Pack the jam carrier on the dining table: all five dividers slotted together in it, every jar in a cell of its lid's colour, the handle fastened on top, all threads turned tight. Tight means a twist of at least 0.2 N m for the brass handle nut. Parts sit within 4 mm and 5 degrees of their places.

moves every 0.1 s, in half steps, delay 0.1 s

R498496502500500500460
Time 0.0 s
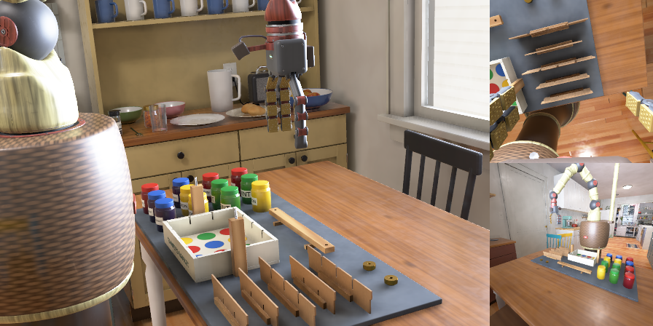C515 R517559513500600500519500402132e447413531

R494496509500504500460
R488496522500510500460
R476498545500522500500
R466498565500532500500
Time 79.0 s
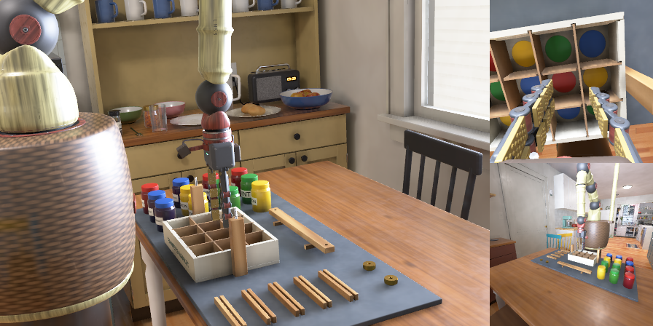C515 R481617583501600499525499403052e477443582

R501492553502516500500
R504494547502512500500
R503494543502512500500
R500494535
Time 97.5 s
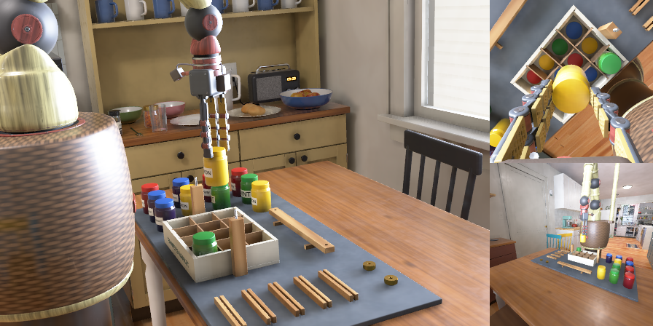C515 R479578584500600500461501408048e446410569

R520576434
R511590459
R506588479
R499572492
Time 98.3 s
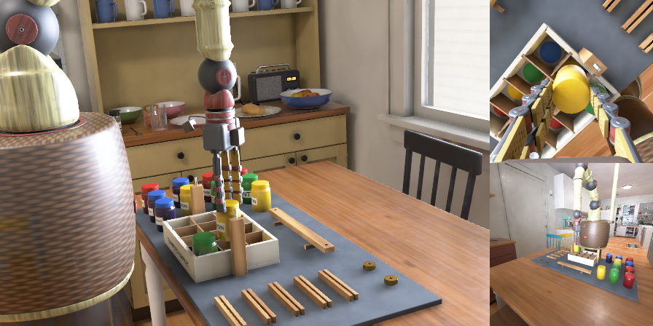C515 R484605569500600500461500408048e471432566

hold
hold
hold
R498504498
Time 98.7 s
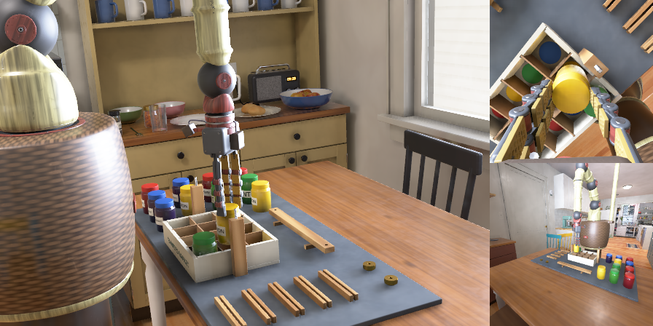C515 R484607569500600500461500408048e470434566

R499510496
R499516496
R498520498
R498528498
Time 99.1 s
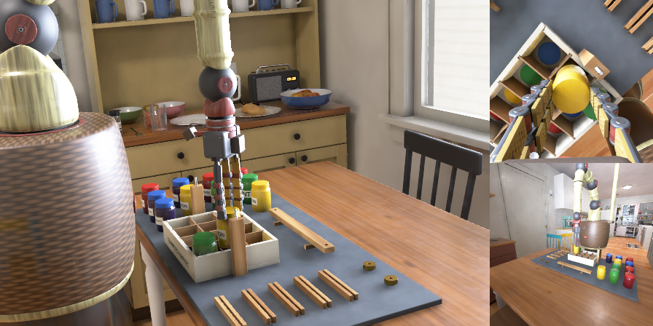C515 R484609569500600500461500408048e470436566

R496534497
R498536498
R498532498
R498524498
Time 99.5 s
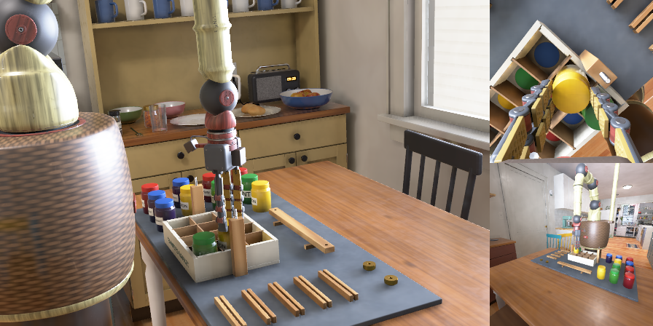C515 R484617569500600500461500408048e470444566

R496516497500500498510
R498506498500500498509
hold
hold
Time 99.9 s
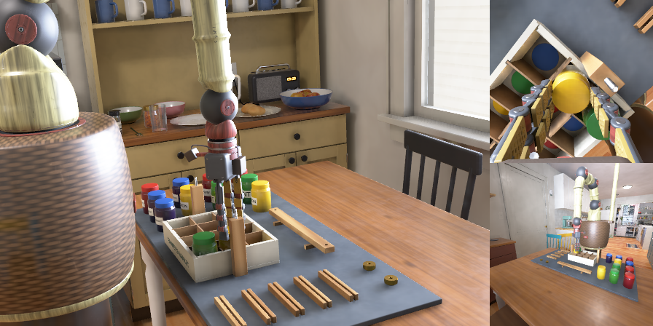C515 R484621569501600499461500408049e468448565

hold
hold
hold
hold
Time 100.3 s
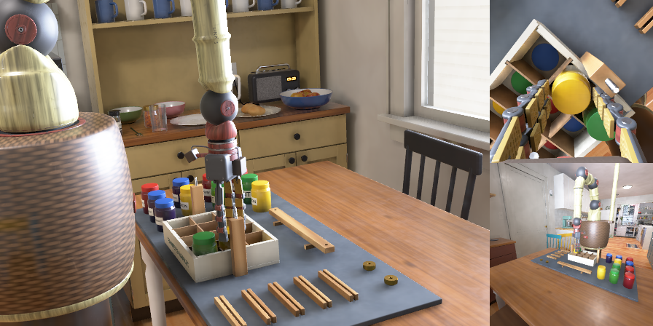C515 R484621569501600500461500408058e469448565

hold
R496480497
R496456499500500500508
R495424505
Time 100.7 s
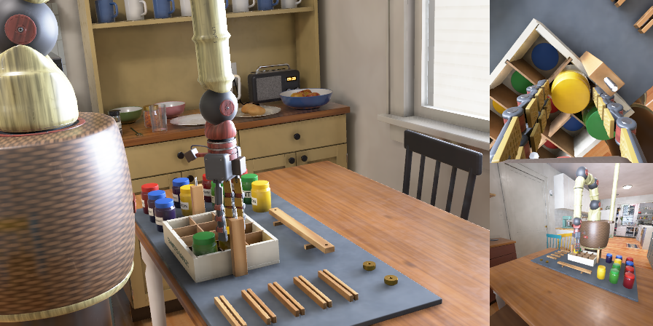C515 R484620569501600500461500408058e468447565

R487406514
R471406536
R455420559
R441446579
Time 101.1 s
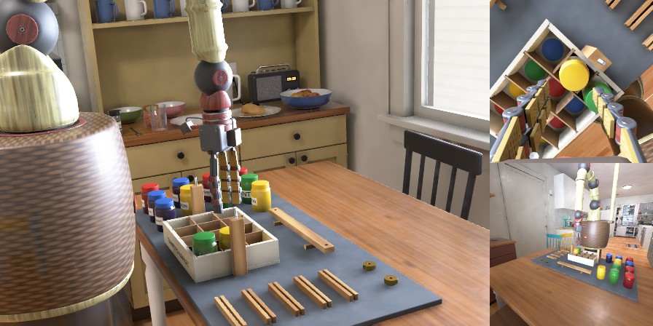C515 R482603573502600500461500408059e461431567

R437470591
R433488594
R433496594502500502500
R433498594
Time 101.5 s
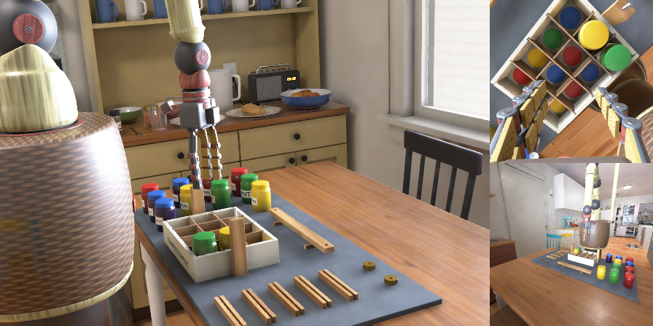C515 R469596590502600499461500408066e448425579

R431500593
R431498595
R431500595
R432504598
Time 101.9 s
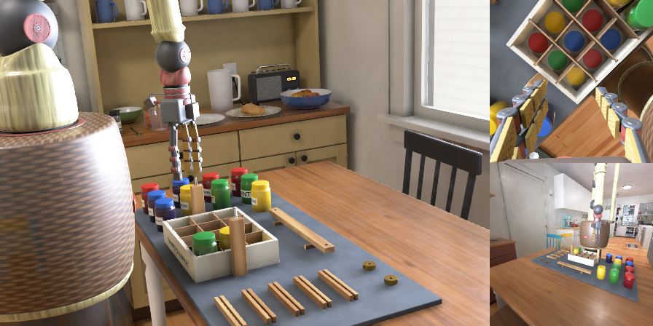C515 R456596610501600499461499408066e437425592

R433512594
R438534587
R446556574
R461570550
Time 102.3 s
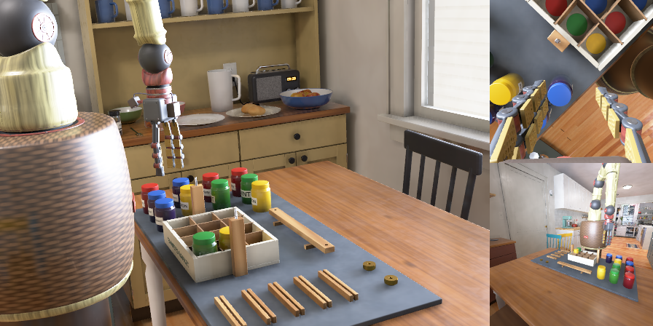C515 R443599629501600499461499408066e427429605

R477568526
R488552508
R496532501
R498512500
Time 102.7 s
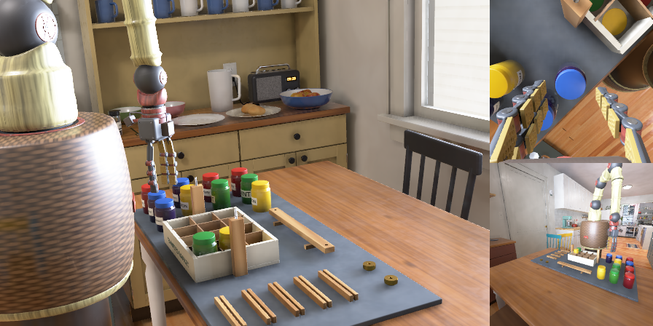C515 R438613637500600499461499408066e427441616

hold
hold
R498506498
R498518498
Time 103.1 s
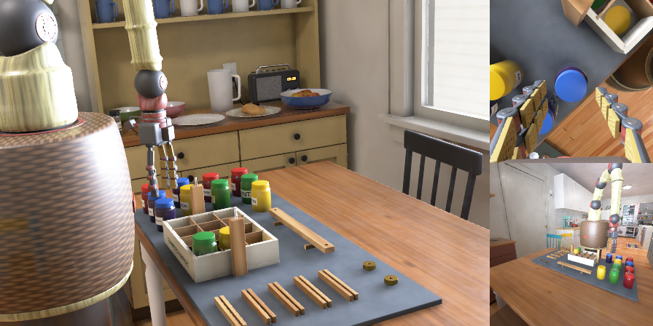C515 R438615637500600500461500408066e427443618

R501530496
R500534498
R499528496
R498516498
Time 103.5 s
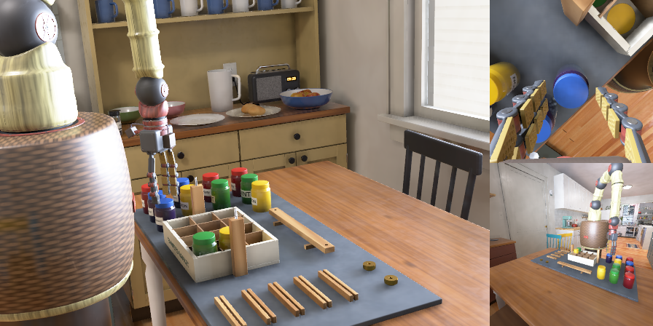C515 R438621637500600499461500408066e429448620

R498506498
hold
hold
R498496498500500500480
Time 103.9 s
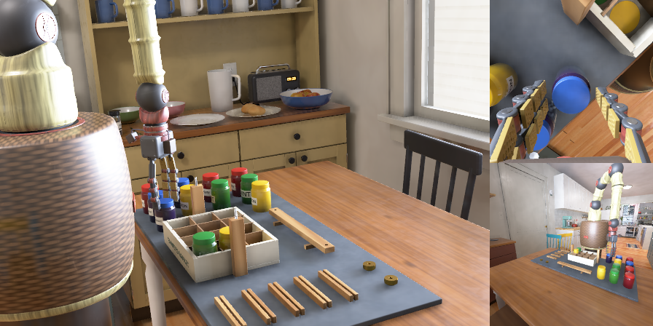C515 R438623637500600500461500408066e429451621

hold
R498498498
hold
hold
hold
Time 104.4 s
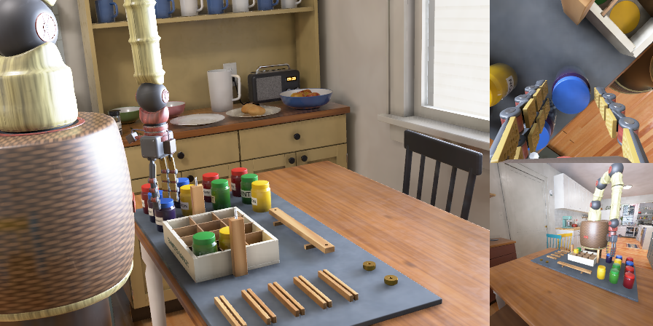C515 R438624637500600500461500408058e430451621

hold
hold
hold
R498496498500500500496
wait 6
R498484498
R498470498
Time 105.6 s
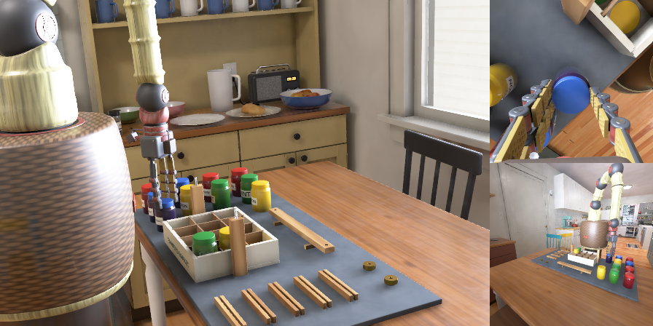C515 R438623637500600500461500408048e430451621

R500450500
R498434498
R500422500
R498422498
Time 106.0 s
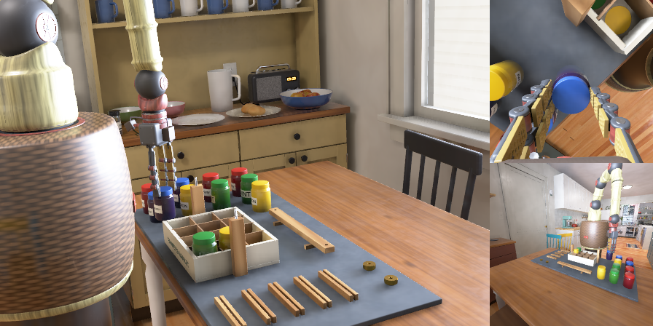C515 R438613637500600500461500408048e428443617

R498426498
R498432498
R498446500
R498464500
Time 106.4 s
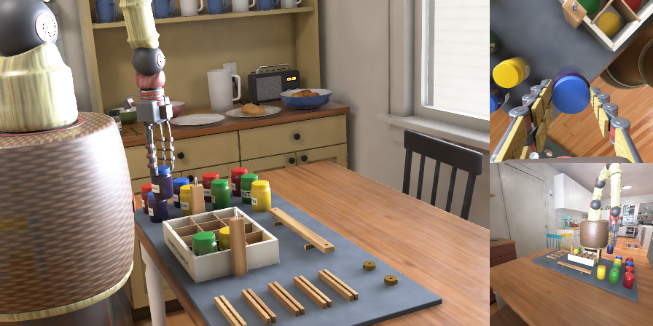C515 R438599637500600500461500408048e424431609

R500480500
hold
R499496496
hold
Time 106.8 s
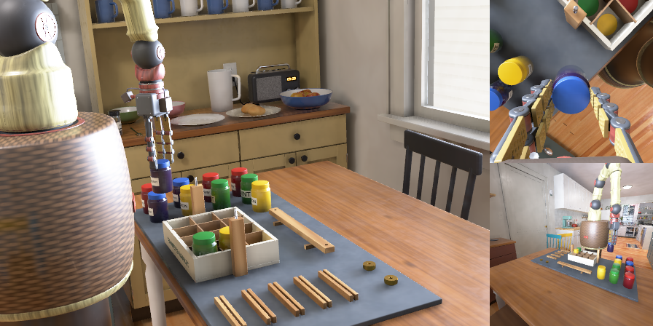C515 R438596637500600499461500408048e422427606

hold
hold
R499476496
R503456494
R515428482
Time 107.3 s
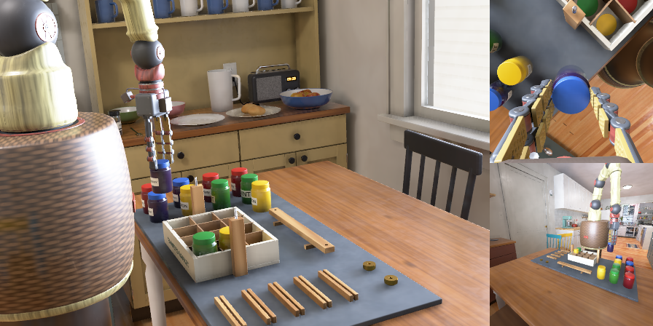C515 R438595637500600499461499408048e422426606

R531416465
R552424444
R568448427500500500500
R577472418
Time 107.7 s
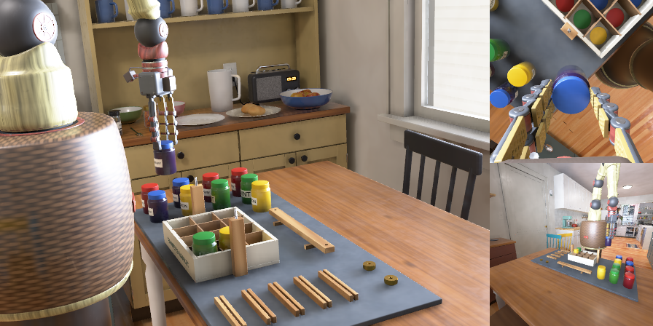C515 R444580631500600500461500408048e421416592

R580488416
R580494416
R580496415
R578496412
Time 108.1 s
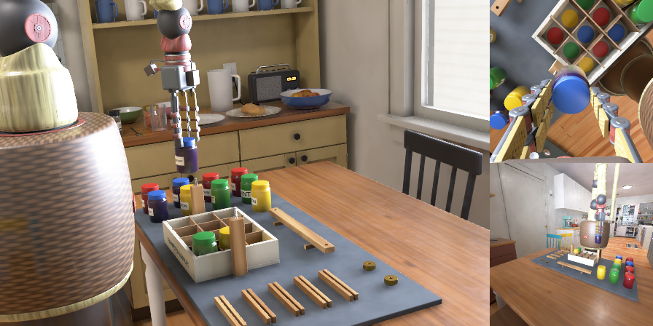C515 R461577614499600501461500408048e429413581

R578496412
R580496413
R582498413
R580508415
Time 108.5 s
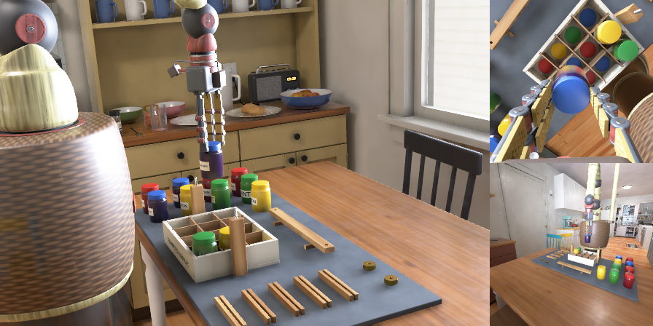C515 R477577597500600501461500408048e437414572

R577522418
R567548429
R555572441
R533590461
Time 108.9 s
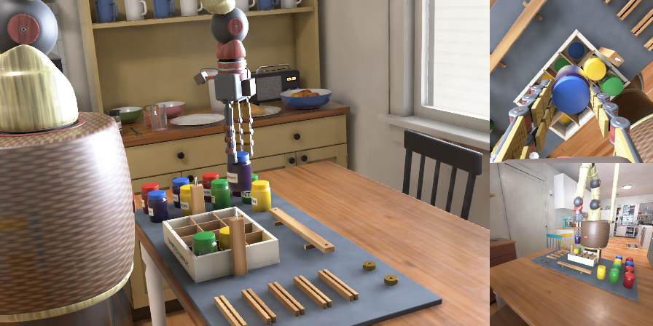C515 R493582580500600500461500408048e449419565

R518592479
R504578490
R499560496
R496538497
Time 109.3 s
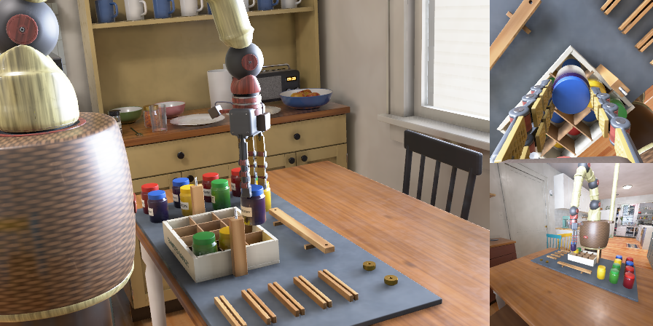C515 R499600575500600500461500408048e463432565

R496522497
R500508498
hold
hold
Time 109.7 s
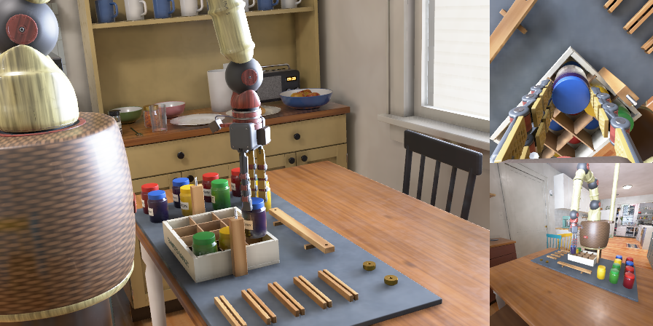C515 R498607575500600500461500408048e467437566

hold
R496502497
R497510495
R497518495498500498500
R499522496
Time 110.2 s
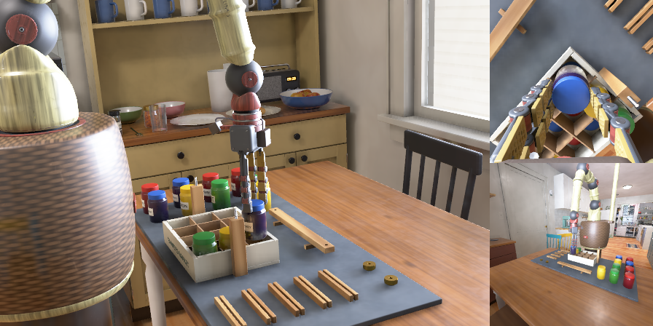C515 R498608575500600500461500408048e468439566

R500528498
R500532498
R498534498
R498530498
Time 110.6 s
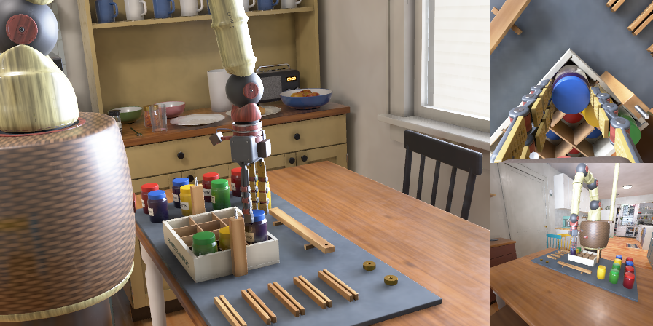C515 R498615575501600499461499408048e471444568

R496524497
R496516497502500500510
R498506498502500500509
R500500498500500500500
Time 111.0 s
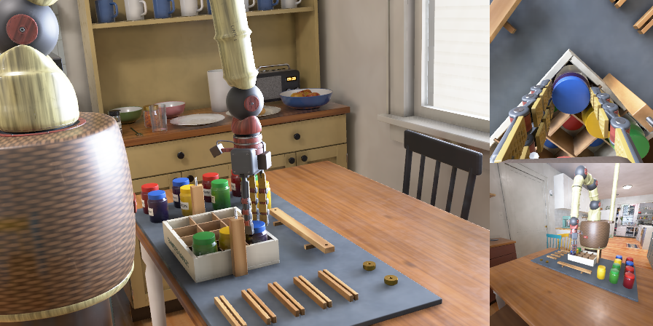C515 R498621575501600499461500408049e474449568

hold
hold
hold
hold
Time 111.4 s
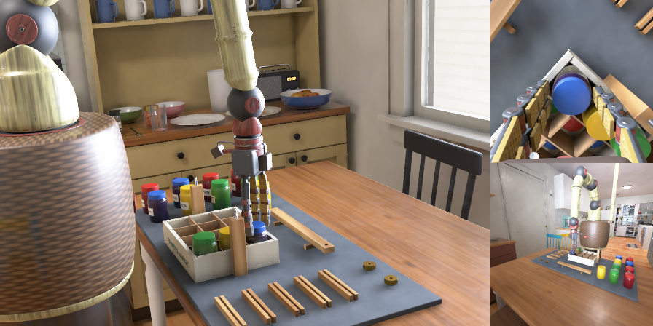C515 R498621575501600499461499408058e475450569

hold
R498478498
R498456500500500500508
R493424505
R483406513
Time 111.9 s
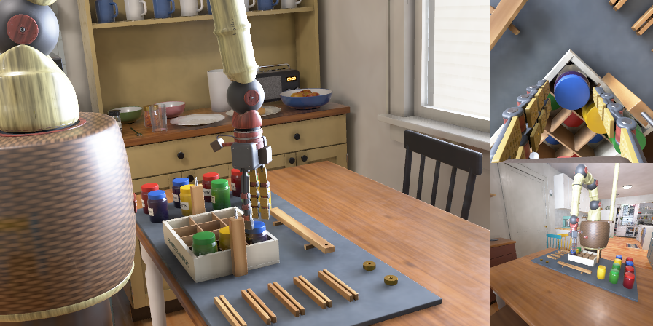C515 R498616575501600499461500408058e473446568

R470402533
R452418553
R437446570
R429468581
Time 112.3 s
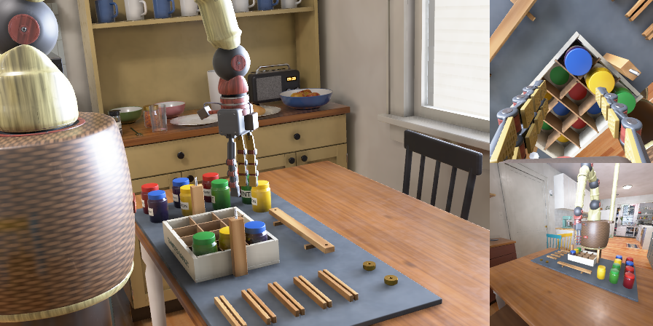C515 R491598583502600499461500408066e460431570

R424486586
R422496586
R422498586
R422498586
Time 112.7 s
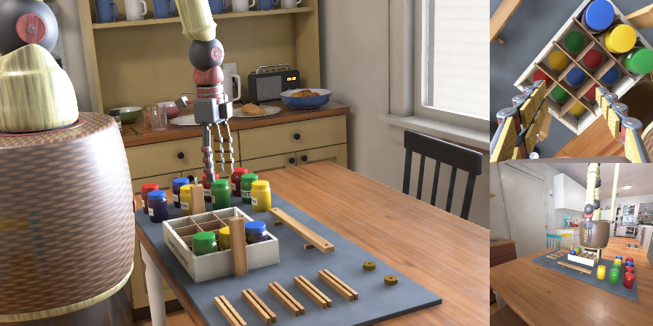C515 R476596601501600498461499408066e448427581

R422498586
R422500588
R422500588504500503500
R422498588
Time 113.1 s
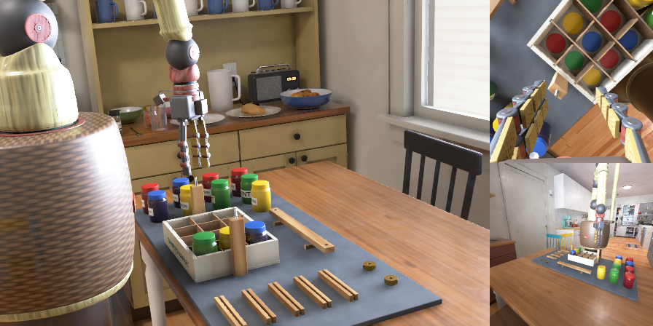C515 R461596620501600498461499408066e438427593

R422498588
R422498588
R422504586
R426514587
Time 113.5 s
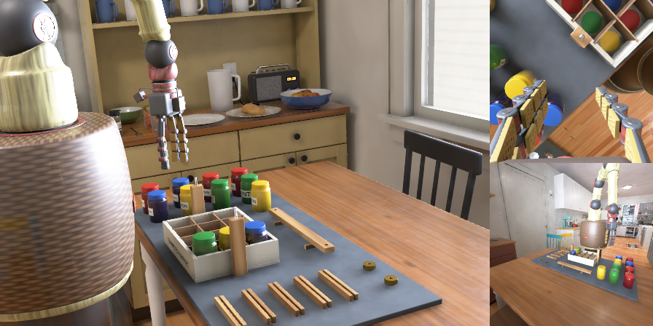C515 R445596638501600499461500408066e427428604

R432536577
R439556569
R458568545
R475568524
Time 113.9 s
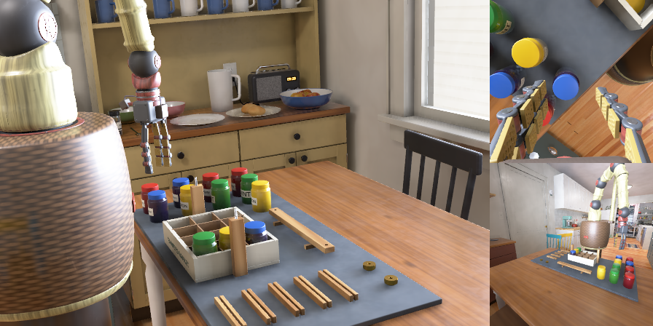C515 R432605654501600499461499408066e419436616

R489552506
R494532499
R498512500
hold
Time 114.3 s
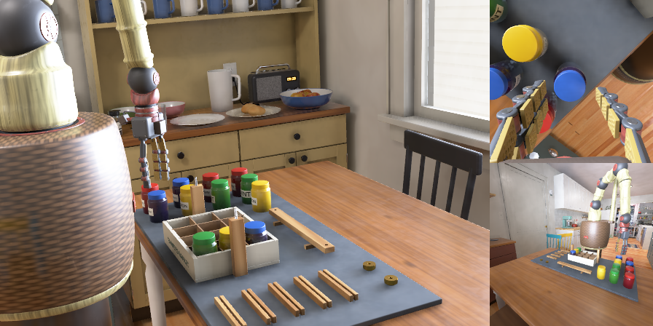C515 R430614656500600499461500408066e418445623

hold
R500506500
R502518500
R502530500
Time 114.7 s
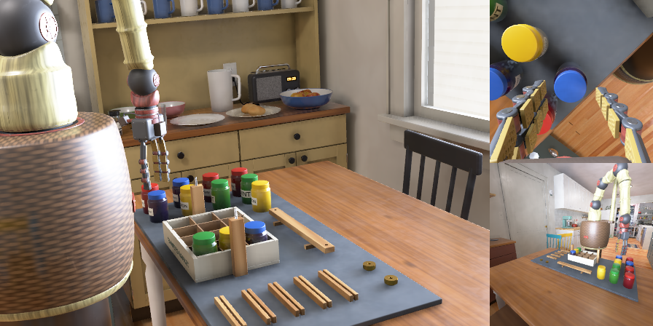C515 R430616656500600500461500408066e419446624

R500534500
R498528498
R498518498
hold
